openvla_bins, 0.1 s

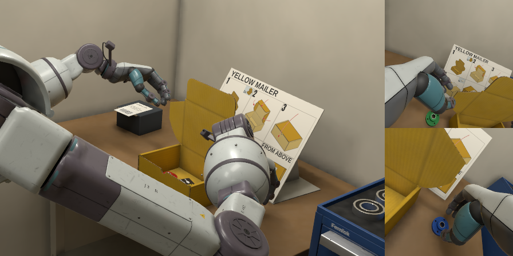R 160 188 1705, -6 92 38, 77 -20 61, 44, tips 21 26 153, 30 90 155, 6 90 154. L -99 -89 1971, 63 75 -20, -57 28 -77, 22, tips 21 -37 153, 30 -79 154, 6 -79 154. Base. Camera 873, 7 -92 -38

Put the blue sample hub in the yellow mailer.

127 133 131 128 128 128 94 128 128 128 128 128 128 128 128 128 128 128 128 128 128 128 48 128 128 128 128 128 128 128 128 128 128 128 128
